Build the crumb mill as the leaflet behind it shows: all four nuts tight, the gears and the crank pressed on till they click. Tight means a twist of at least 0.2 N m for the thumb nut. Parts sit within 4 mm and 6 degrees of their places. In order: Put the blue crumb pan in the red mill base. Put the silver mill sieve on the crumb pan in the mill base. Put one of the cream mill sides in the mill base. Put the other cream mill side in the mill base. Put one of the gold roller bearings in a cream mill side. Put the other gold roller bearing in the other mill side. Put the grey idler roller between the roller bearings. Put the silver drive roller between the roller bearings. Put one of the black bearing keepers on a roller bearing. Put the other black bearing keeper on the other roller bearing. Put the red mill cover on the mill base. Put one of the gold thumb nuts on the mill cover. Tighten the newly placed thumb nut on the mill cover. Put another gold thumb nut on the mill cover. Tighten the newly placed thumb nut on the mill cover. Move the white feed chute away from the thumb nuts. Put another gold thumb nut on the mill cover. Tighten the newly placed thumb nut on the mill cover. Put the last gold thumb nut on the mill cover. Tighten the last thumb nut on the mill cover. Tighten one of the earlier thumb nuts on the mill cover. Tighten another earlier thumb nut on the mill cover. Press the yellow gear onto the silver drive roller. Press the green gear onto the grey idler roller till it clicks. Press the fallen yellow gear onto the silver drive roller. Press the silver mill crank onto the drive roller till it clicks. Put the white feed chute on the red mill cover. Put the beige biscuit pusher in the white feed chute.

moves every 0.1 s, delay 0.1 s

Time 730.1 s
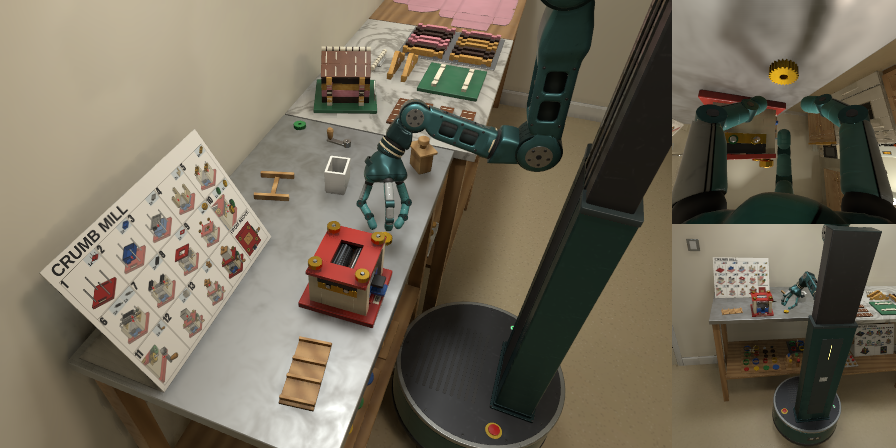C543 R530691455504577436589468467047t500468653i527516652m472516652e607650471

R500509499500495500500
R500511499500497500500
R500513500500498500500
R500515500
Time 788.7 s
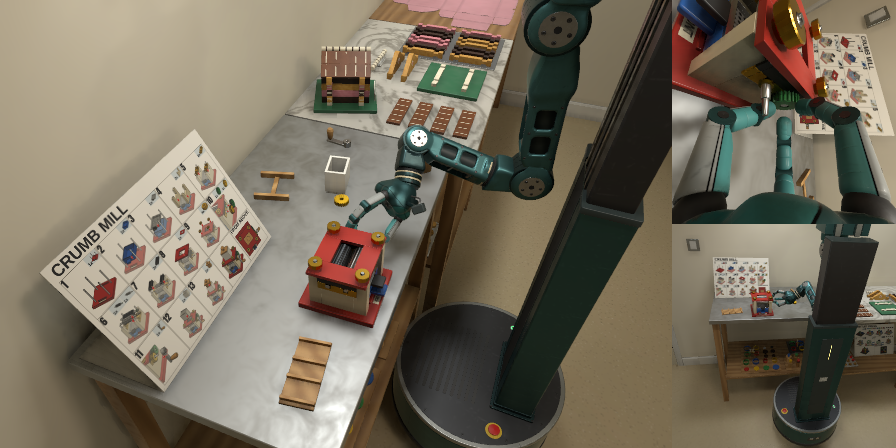C543 R512686443423533446438444555016t500480651i521512652m496502644e609669471

Rt500507496i487492493m495503502
Rt500497500i497498498m485509507
Rt500490502i505503501m478513509
Rt500489502i506504501
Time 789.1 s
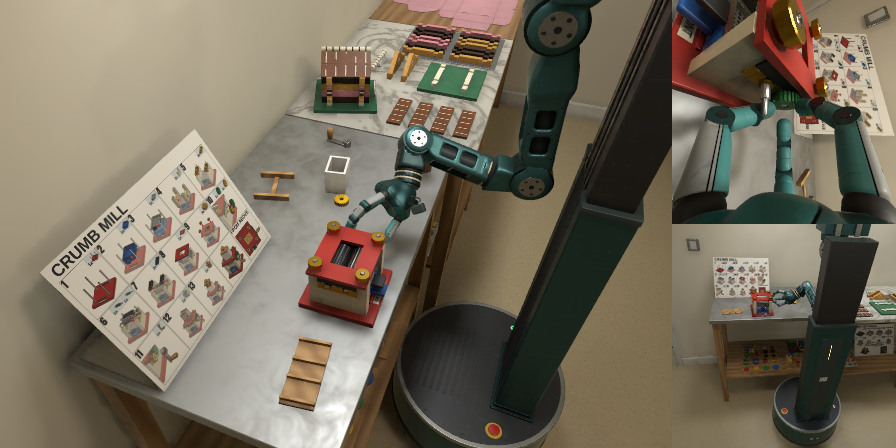C543 R512686443423533446438444555027t500478651i522512651m484509650e609669471

Rt500489502i507504501m489506503
Rt500496501i505503501
Rt500499500i502501500
Rt500501500i502501501
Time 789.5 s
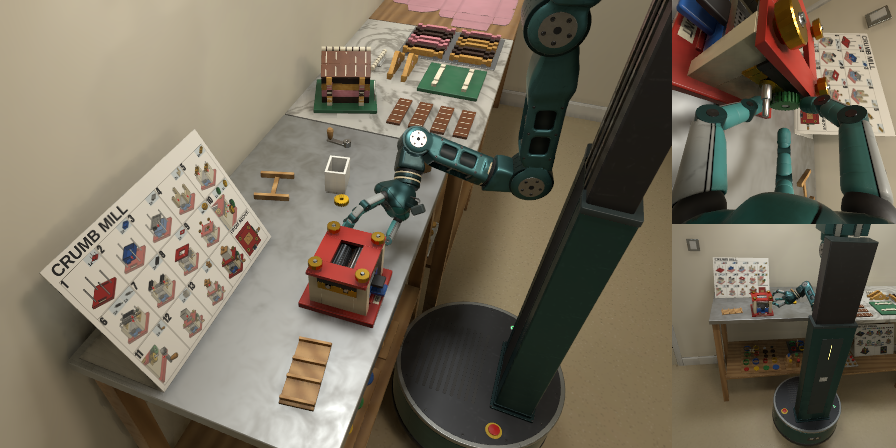C543 R512687443423533446438444555046t500468653i526515652m474515653e609669471

hold
Rt500501500
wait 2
R498500500498500495500i502501501
R496501501497500491500
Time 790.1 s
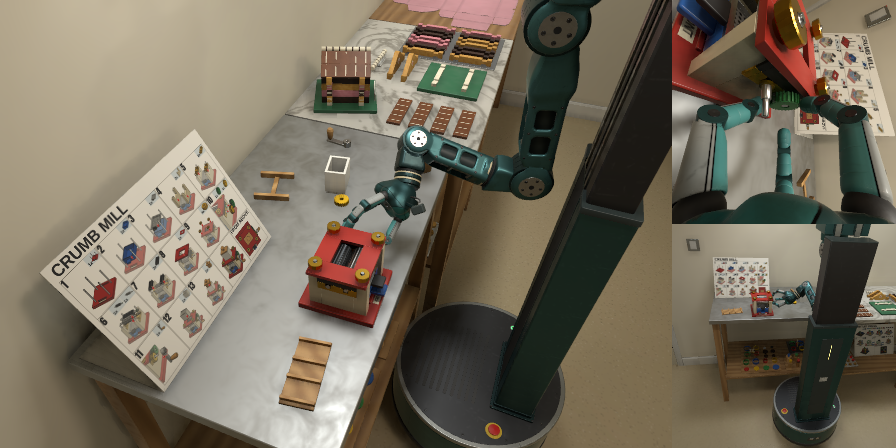C543 R512686443424534445436446555045t500469653i526515652m474515653e608669472

R495502501497500489500
R496502501497500489500
R497501498498500493500
R498500496499500498500t500503500i498499500m503499500
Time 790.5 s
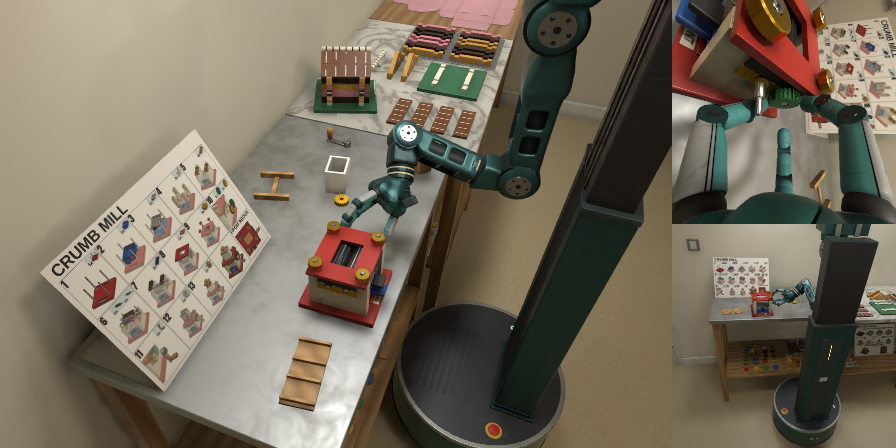C543 R510687444429542444430458557045t500469653i526515652m474515653e602670473

R499500496t500505500i496498500m504497500
R499500495t500501500
Rt500499500i496498500m505497500
R500500497i501501500m505497500
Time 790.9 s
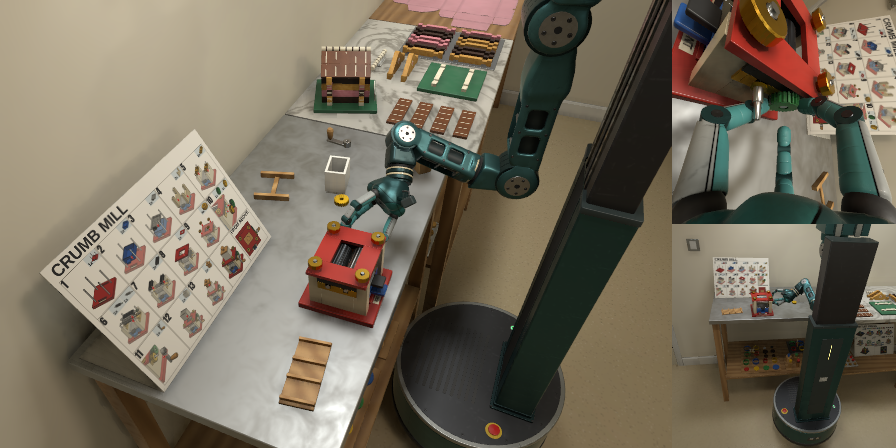C543 R510687443429542444430458558038t500470653i523513652m478513653e602670473

Rt500502499i500500501m501500499
Rt500511496i491495496m509495495
Rt500518493i481489490m518490489
R500500498t500523490i474485485m523487486
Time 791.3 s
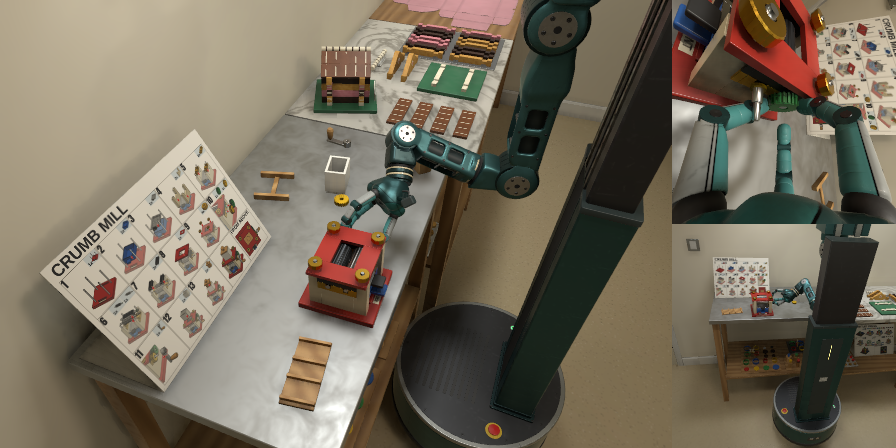C543 R510687442429542444430458558028t500472652i521512651m488507648e602670473

Rm516491490
Rt500521491m506496497
Rm500500501
Rm498501502
hold
R501500500
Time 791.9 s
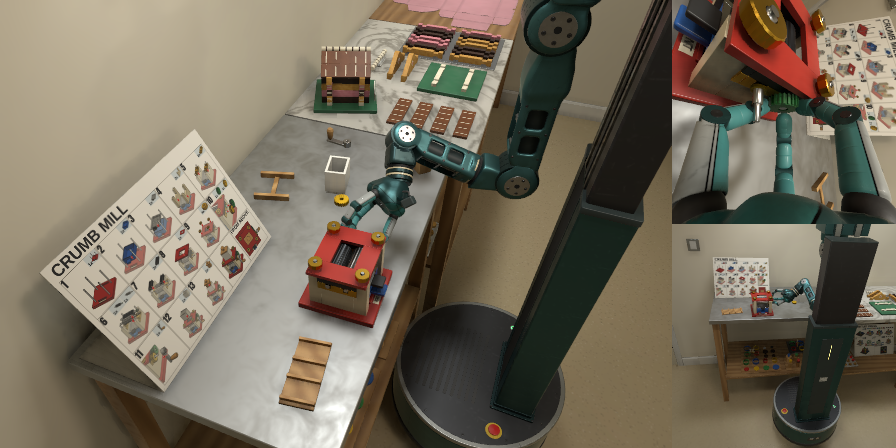C543 R510687442429542444430458558018t500473652i521512651m501500641e602670473

R501500501
R501500502t500518493i478488489m498501502
R501500503t500512496i486492494m491505506
R501500503t500509497i489494496m489507507
hold
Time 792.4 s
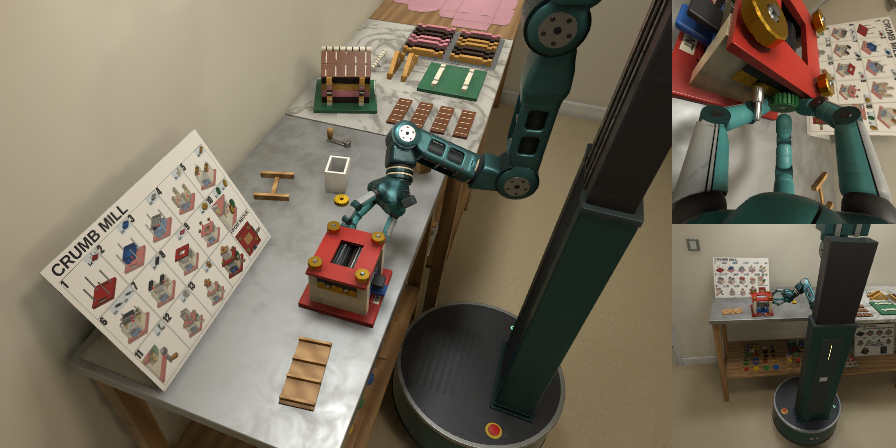C543 R510687443429542444430458557021t500472652i521512652m496502644e602670473

Rm496502502
hold
hold
R501500502
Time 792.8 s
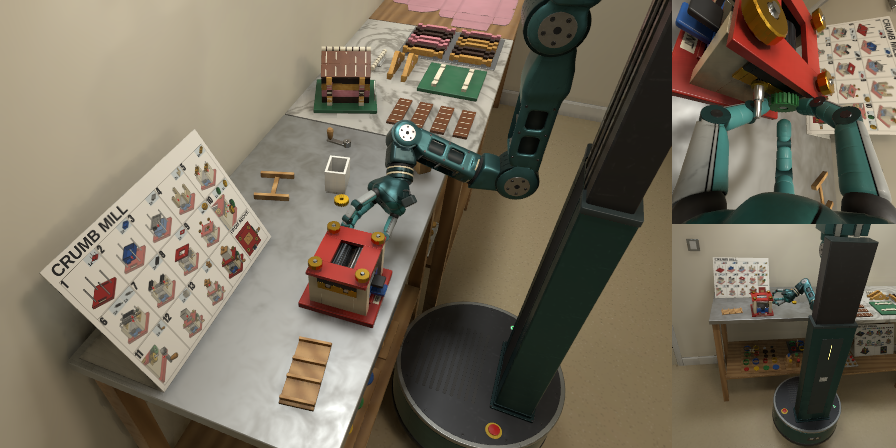C543 R510687443429542444430458557026t500472652i522513652m490506648e602670473

R501500503
hold
Rt500512495i485492493m503499498
Rt500514495i483490492m505497497
Rt500516494i480489490m507496496
